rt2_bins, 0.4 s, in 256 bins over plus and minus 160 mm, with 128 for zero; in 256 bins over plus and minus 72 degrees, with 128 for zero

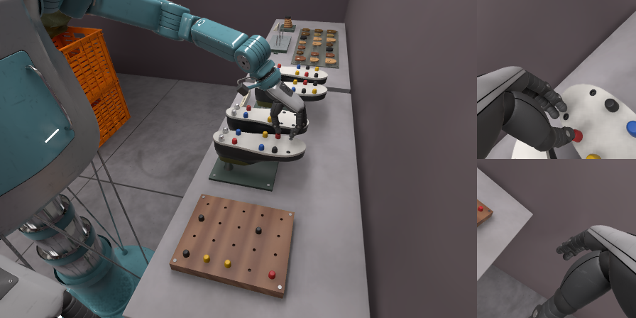R 405 -198 240, 0 0 -100, 100 0 0, 96, tips 15 -12 123, 21 106 124, 4 106 125. L 539 390 133, 0 -1 -100, -100 -5 0, 23, tips 15 -27 124, 24 -66 126, 7 -66 126. Base. Camera 627 -218 586, -26 68 -68, 94 34 -1

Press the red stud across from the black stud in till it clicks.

0 128 128 128 128 128 128 0 128 128 128 128 128 128 128 128 128 126 118 157 128 128 128 200 128 128 128 128 128 128 128 128 128 128 128 128
